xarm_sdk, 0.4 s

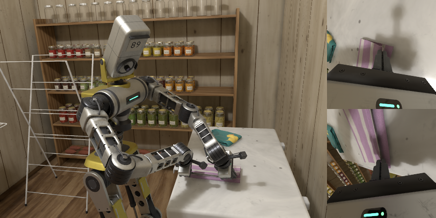R 361 27 879, -9 64 -76, 14 -75 -64, 2. L 553 62 881, 21 60 -77, 15 -80 -59, 2. Base. Camera 770 -1038 1535, -42 86 -30, 90 43 -4
right.set_servo_cartesian([361.4, 26.6, 879.1, -139.9, -1.1, 9.3])
right.set_gripper_position(15)
left.set_servo_cartesian([553.4, 61.9, 880.7, -142.7, -15.1, -0.6])
left.set_gripper_position(19)
base.move(0.0, 0.0, 0.0)

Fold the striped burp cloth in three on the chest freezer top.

right.set_servo_cartesian([361.8, 27.5, 881.2, -139.9, -1.1, 9.8])
right.set_gripper_position(115)
left.set_servo_cartesian([554.7, 62.6, 881.6, -142.7, -15.1, -0.6])
left.set_gripper_position(112)
